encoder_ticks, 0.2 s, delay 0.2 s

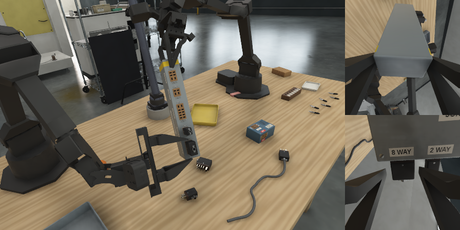R joints 27 21 124 126 69 -93, 406 -118 141, 24 97 1, -49 11 86, 46. L joints 75 25 47 -16 76 -34, 262 -69 297, 39 -43 -82, 84 -20 51, 60. Camera 724 -309 464, -76 39 -52, 50 86 -7
2359,2292,3458,3480,2832,990,46,2900,2336,2587,1865,2910,1658,60

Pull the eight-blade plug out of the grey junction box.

2368,2298,3447,3488,2832,990,22,2901,2334,2587,1864,2910,1657,49
